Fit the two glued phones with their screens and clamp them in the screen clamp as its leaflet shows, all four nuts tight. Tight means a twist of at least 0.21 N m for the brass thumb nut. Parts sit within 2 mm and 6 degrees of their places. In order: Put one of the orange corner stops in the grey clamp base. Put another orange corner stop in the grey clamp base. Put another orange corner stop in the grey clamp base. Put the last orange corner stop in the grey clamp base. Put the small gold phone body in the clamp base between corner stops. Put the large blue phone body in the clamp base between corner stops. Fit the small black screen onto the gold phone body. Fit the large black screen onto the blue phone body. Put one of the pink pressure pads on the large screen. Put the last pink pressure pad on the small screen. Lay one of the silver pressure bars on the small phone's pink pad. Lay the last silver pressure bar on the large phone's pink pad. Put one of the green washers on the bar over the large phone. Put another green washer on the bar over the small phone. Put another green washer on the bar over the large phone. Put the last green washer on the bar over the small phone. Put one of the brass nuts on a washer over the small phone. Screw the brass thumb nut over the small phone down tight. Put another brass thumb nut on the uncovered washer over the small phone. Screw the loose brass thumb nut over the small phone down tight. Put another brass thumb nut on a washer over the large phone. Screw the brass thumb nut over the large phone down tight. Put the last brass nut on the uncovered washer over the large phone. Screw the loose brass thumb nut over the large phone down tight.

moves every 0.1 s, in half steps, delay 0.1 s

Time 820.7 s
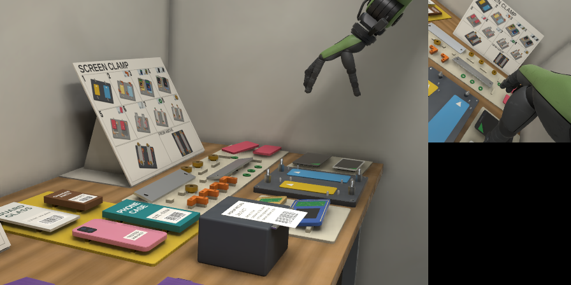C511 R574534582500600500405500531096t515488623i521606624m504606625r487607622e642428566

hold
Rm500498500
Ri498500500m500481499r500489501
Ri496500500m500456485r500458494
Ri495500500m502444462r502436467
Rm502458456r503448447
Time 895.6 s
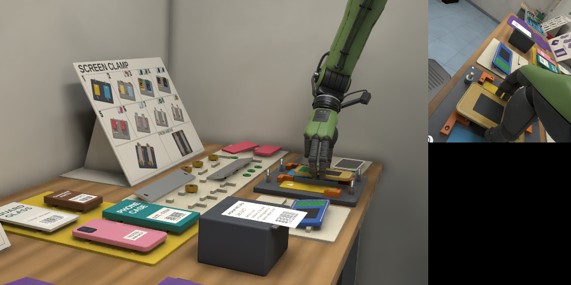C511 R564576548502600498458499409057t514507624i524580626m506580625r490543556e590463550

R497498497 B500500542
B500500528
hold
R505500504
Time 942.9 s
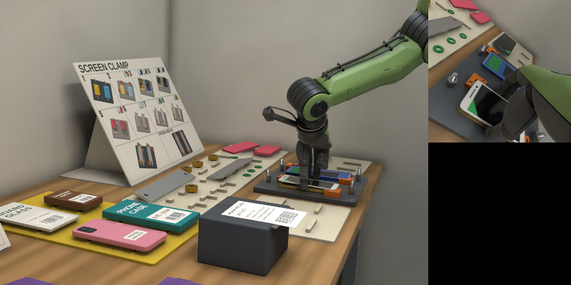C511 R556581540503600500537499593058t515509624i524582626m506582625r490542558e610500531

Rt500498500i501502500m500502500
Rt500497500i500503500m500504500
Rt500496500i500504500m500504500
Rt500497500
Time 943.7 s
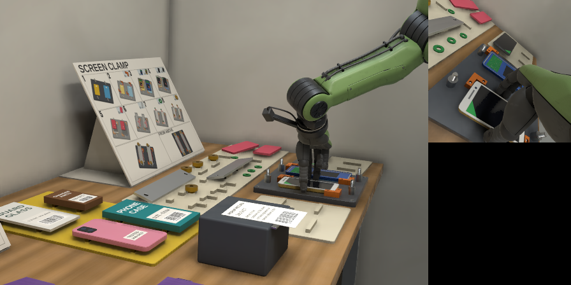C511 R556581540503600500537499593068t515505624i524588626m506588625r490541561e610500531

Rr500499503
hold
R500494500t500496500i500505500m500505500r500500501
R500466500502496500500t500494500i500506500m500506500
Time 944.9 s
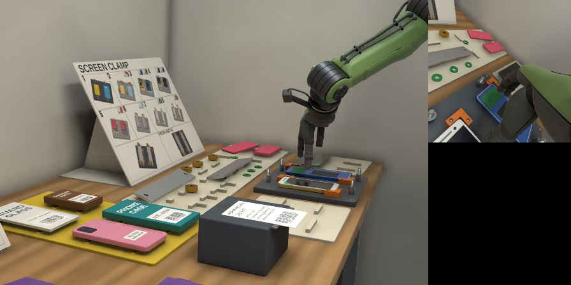C511 R557572561496600506503495600080t515499624i524594626m506594625r490540566e618485551

R507498574498462500500
R506498570496462499500
R507498566496462499500
R508498560493462496500
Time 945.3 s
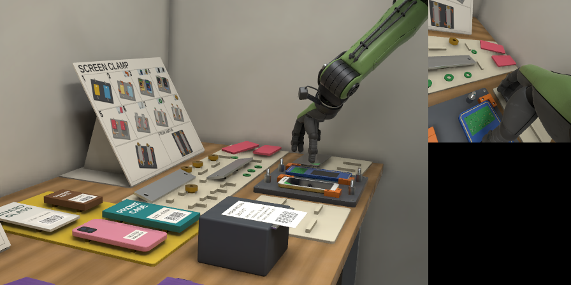C511 R559572576494600503475496597080t515499624i524594626m506594625r490540566e619473561

R507496554493462496500
R506496544493466496500
R506498535495470495500
R506510523495480497500
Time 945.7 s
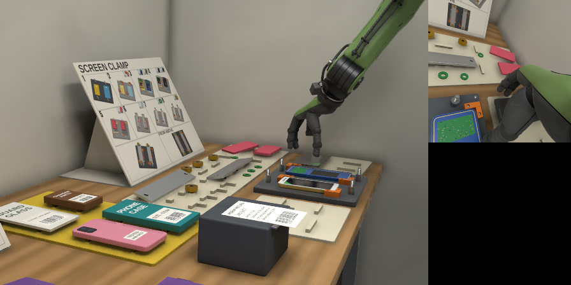C511 R561571587497600497451501587080t515499624i524594626m506594625r490540566e617463567

R506518515498488499500
R503516505
hold
hold
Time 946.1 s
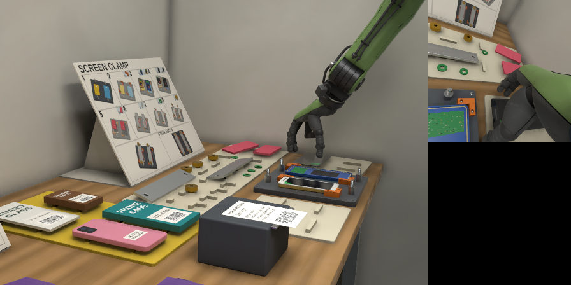C511 R562574590500600495442504581080t515499624i524594626m506594625r490540566e618464566

R500500500500500500500
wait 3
B500500499
B500500498
hold
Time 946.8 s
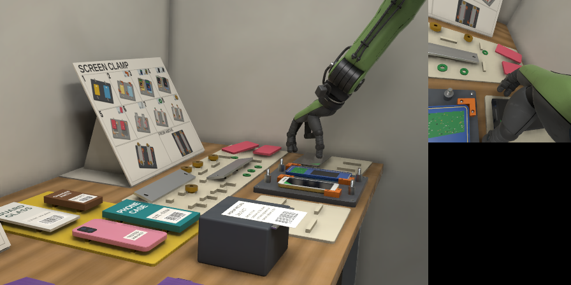C511 R562574590500600495442504581080t515499624i524594626m506594625r490540566e618464566

hold
hold
R500488508500490498500
R502480518497480497500
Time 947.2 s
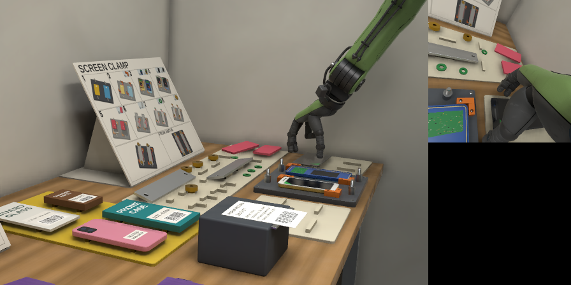C511 R562574591500600494442504581080t515499624i524594626m506594625r490540566e618464566

R503482530497472495500
R507494537495468497500
R510498541495464497500
R513500538498464499500
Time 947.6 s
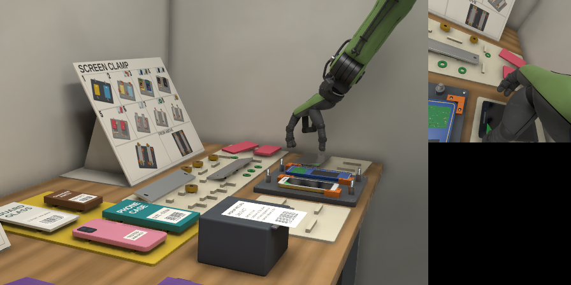C511 R563571597504600492427508567080t515499624i524594626m506594625r490540566e616460569

R515500537498464500500
R519500537499466502500
R523500534501470504500
R521500528501476506500
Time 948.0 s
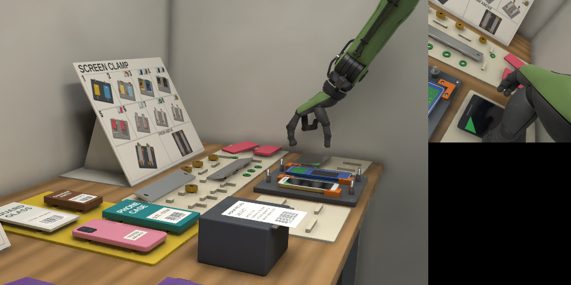C511 R567571605505600492412508547080t515499624i524594626m506594625r490540566e616462568

R517504521503484505500
R513506513503490503500
R508506506502496501500
hold
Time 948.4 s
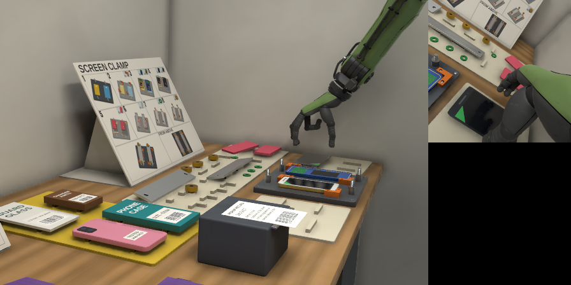C511 R570572609503600494407505537080t515499624i524594626m506594625r490540566e616467565

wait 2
R500502500
R500508500e500510500
R500514500e500516500
R498512500
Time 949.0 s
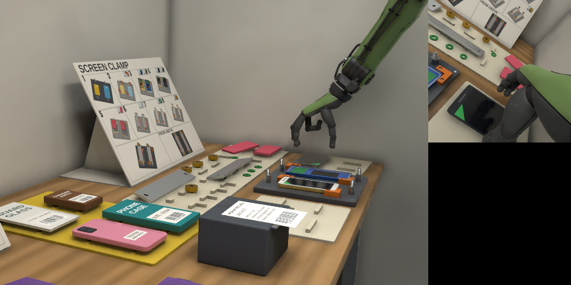C511 R571573609503600495407504537080t515499624i524594626m506594625r490540566e616468565

hold
hold
hold
hold
R500514502503500503500
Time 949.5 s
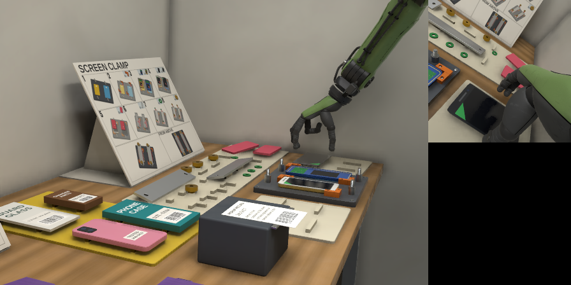C511 R570574609503600495407504537080t515499624i524594626m506594625r490540566e616470565

R500528502506502507500
R500534500506504507500
R500530500507506502500
R500524498506508501500
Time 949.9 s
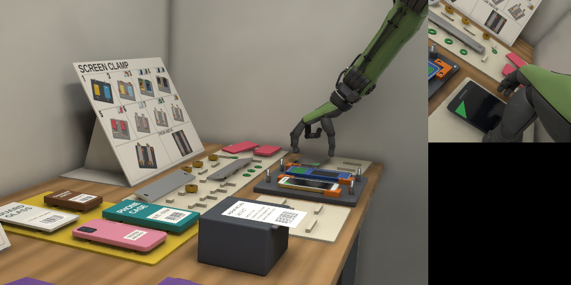C511 R570579609499600498408500539080t515499624i524594626m506594625r490540566e615476561

R500520498504508499500
R500514500504506499500
R500510500
R500506500502502500500
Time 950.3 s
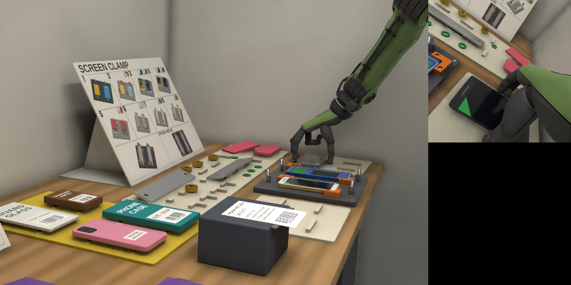C511 R570583609499600501410499543080t515499624i524594626m506594625r490540566e613480557

hold
Rt501501500
hold
hold
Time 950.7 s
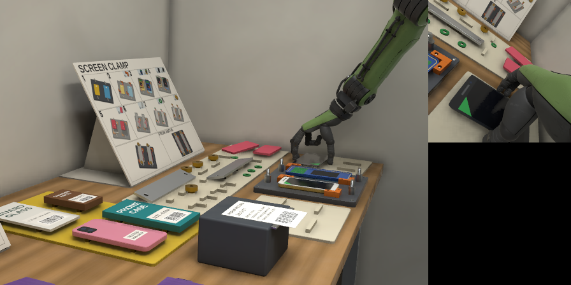C511 R570583609500600502410499544079t514499624i524594626m506594625r490540566e613480558

R498502500
Rt501505500i500497500m500495500
R499500502t501506500i500496500
Rm500499500
Rt500506500i500496499
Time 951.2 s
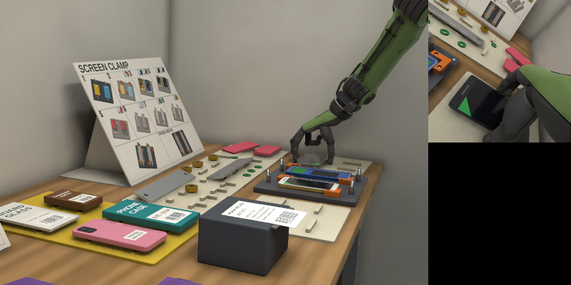C511 R570583609500600502410499544077t515501624i524592626m506593625r490540566e613480558

Ri500499500m500499500
Rt500509500i500498500m500496500r500500499
Rt500513501i499496501m500493500r500500497
hold
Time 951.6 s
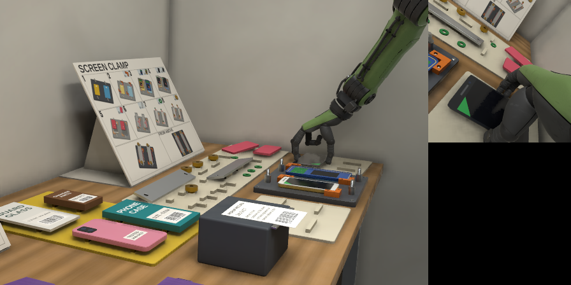C511 R571583609500600502410499544070t515505624i524589625m506590625r490540565e613480558

Rt500513500i499494500m500495500r500500497
Ri500495500r500500497
hold
R498502500r500500497
Rr500501497
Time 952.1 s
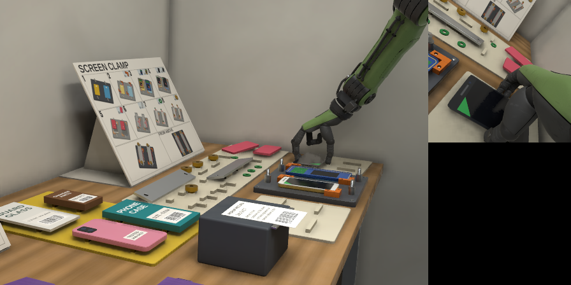C511 R571583609500600502410499544068t515506624i524588626m506589625r490540560e613480558

R498500500
R496492501498500500500
R497482503498496499500t501512500r500501498
R499466504495488497500
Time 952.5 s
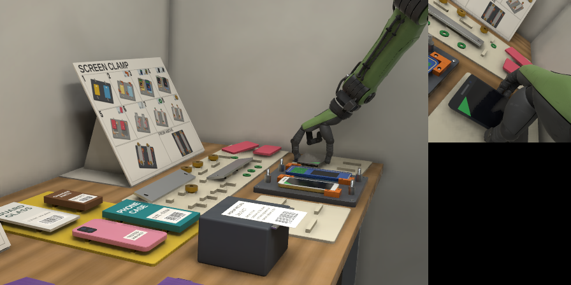C511 R570582609500600501410500544067t515506624i524588626m506589625r490541558e614480558

R500456502495482497500
R499448502495476495500
R493448498493474496500
R477460483492484494500
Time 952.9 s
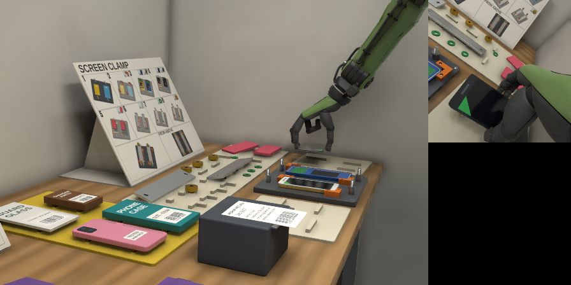C511 R570573610503600498405503531067t515506624i524589626m506589625r490542556e615471564

R463474466494498491500
R459488457498512490500
R463498456502522493500
R470502460503528495500
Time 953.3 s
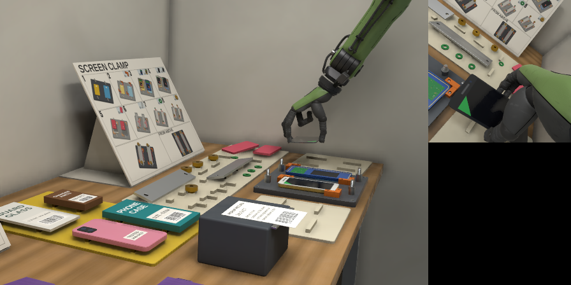C511 R563569603508600495406509532067t515506624i524589626m506589625r490542556e613461570

R475502463504528499500
R477500466506528501500
R480500468506528501500
R482498467507528502500
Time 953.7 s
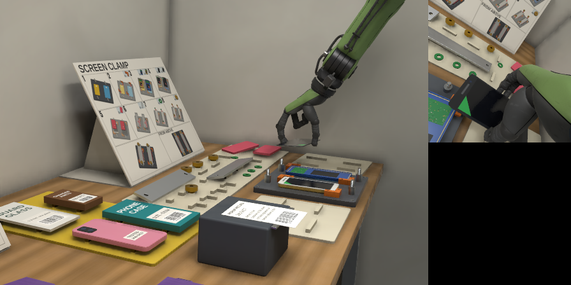C511 R558569596508600497414509551067t515506624i524589626m506589625r490542556e612458571

R483498465507528504500
R483498463508528506500
R484498461508526506500
R483496457506526507500
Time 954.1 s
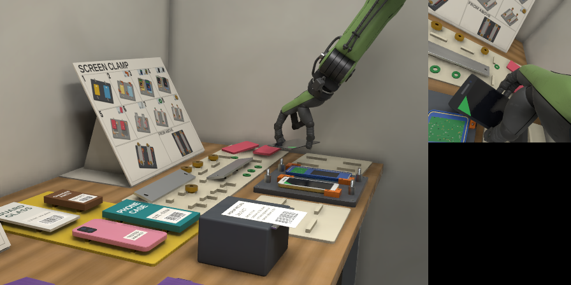C511 R554569589504600501426503567067t515506624i524589626m506589625r490542556e612459570

R483496455506528507500
R483498455506528507500
R484498452506528507500
R486498452503528505500
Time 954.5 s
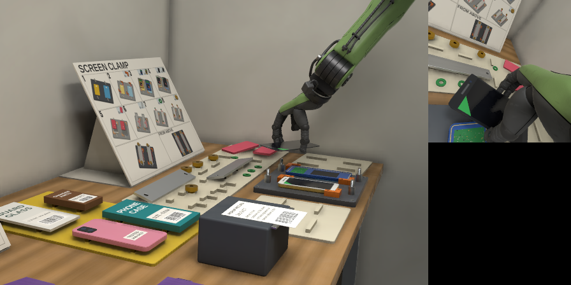C511 R551568580500600505440496580067t515506624i524589626m506589625r490542556e613464568

R486498452503528505500
R489498453503528503500
R489498455503528503500
R491498455500528502500
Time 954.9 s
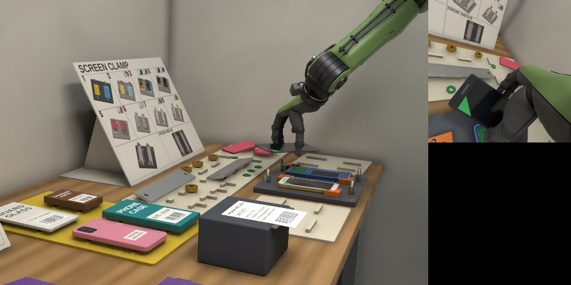C511 R548568571498600507458493590067t515506624i524589626m506589625r490542556e614473563

R492498457500528502500
R494498456500528500500
R494498456498530500500
R495498456498530500500
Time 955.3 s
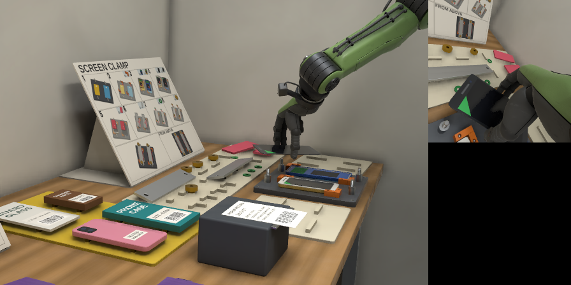C511 R546567562499600507477493597067t515506624i524589626m506589625r490542556e614482556

R497498455498530500500
R500500459498528500500
R503502462498526500500
R503510470498522499500
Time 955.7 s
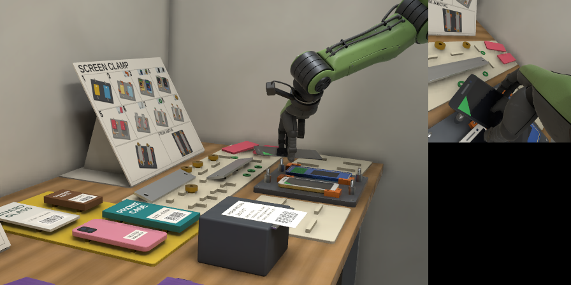C511 R546567553500600506498494600067t515506624i524589626m506589625r490542556e611490548

R503518479496516499500
R502514489498510500500
R501506496
hold
